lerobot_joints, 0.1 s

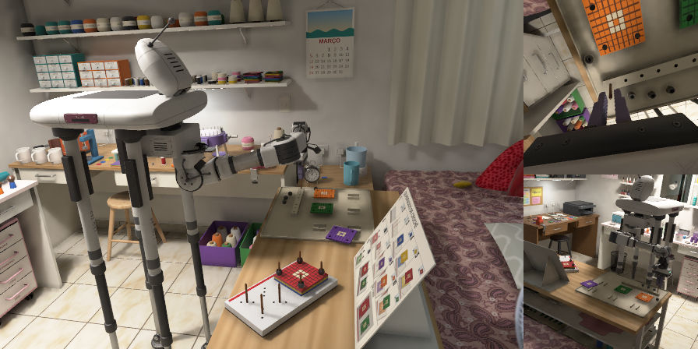R joints -8 103 -92 92 103 -88 99, 558 443 86, 1 0 -100, 2 -100 0, 14. Torso joints 556. Base. Camera 923 -1232 723, -30 89 -34, 95 30 -5
{"j1.pos": -7.9, "j2.pos": 103.3, "j3.pos": -92.0, "j4.pos": 92.4, "j5.pos": 102.6, "j6.pos": -87.9, "j7.pos": 98.9, "grip.pos": 12, "t1.pos": 555.7, "forward.pos": 0.0, "left.pos": 0.0, "turn_left.pos": 0.0}

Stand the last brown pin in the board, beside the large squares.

{"j1.pos": -7.8, "j2.pos": 102.0, "j3.pos": -92.9, "j4.pos": 93.1, "j5.pos": 101.2, "j6.pos": -86.9, "j7.pos": 99.4, "grip.pos": 12, "t1.pos": 555.8, "forward.pos": 0.0, "left.pos": -0.2, "turn_left.pos": 0.0}
